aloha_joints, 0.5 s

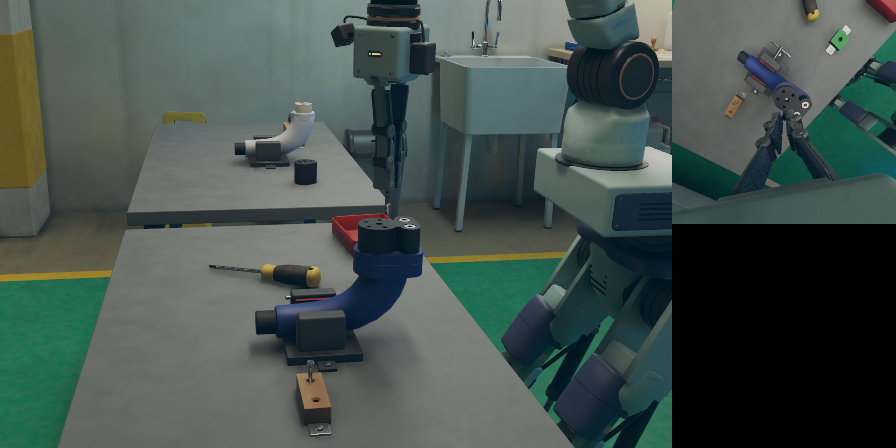R joints -17 23 18 96 -8 62 -106, 452 250 243, 0 0 -100, -60 -80 1, 8. Torso joints 345. Base. Camera 662 1175 476, -15 -94 -30, -99 15 2
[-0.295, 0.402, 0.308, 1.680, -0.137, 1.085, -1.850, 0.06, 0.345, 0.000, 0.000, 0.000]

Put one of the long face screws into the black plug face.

[-0.291, 0.405, 0.306, 1.704, -0.136, 1.047, -1.845, 0.00, 0.345, 0.000, 0.000, 0.000]
